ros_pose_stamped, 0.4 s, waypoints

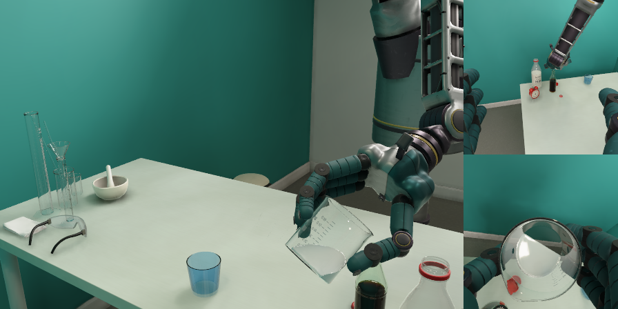R 865 -703 1095, 37 -82 -43, -74 -54 40, 95, tips 0 -63 232, 37 50 234, 0 61 234, -37 52 234. L 576 -16 1329, 54 -82 -16, -84 -55 -2, 202, tips 0 120 232, 37 -117 234, 0 -117 234, -37 -117 234. Camera 1538 -988 1484, -94 16 -31, 17 98 -2
right_pose: {position: {x: 0.8645, y: -0.7025, z: 1.0954}, orientation: {x: 0.795, y: -0.284, z: 0.372, w: 0.386}}
right_gripper: {position: 0.0952}
right_thumb: {thumb_x: 0.0000, thumb_y: -0.0629, thumb_z: 0.2318}
right_index: {index_x: 0.0368, index_y: 0.0501, index_z: 0.2345}
right_middle: {middle_x: 0.0000, middle_y: 0.0606, middle_z: 0.2344}
right_ring: {ring_x: -0.0368, ring_y: 0.0519, ring_z: 0.2344}
left_pose: {position: {x: 0.5765, y: -0.0156, z: 1.3294}, orientation: {x: 0.668, y: -0.367, z: 0.573, w: 0.301}}
left_gripper: {position: 0.2017}
left_thumb: {thumb_x: 0.0000, thumb_y: 0.1196, thumb_z: 0.2318}
left_index: {index_x: 0.0368, index_y: -0.1169, index_z: 0.2345}
left_middle: {middle_x: 0.0000, middle_y: -0.1169, middle_z: 0.2345}
left_ring: {ring_x: -0.0368, ring_y: -0.1169, ring_z: 0.2345}

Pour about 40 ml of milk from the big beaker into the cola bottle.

right_pose: {position: {x: 0.8663, y: -0.6997, z: 1.0942}, orientation: {x: 0.792, y: -0.280, z: 0.375, w: 0.393}}
right_gripper: {position: 0.0802}
right_thumb: {thumb_x: 0.0000, thumb_y: -0.0420, thumb_z: 0.2288}
right_index: {index_x: 0.0369, index_y: 0.0387, index_z: 0.2326}
right_middle: {middle_x: 0.0000, middle_y: 0.0501, middle_z: 0.2335}
right_ring: {ring_x: -0.0369, ring_y: 0.0404, ring_z: 0.2325}
left_pose: {position: {x: 0.5765, y: -0.0156, z: 1.3293}, orientation: {x: 0.667, y: -0.367, z: 0.574, w: 0.302}}
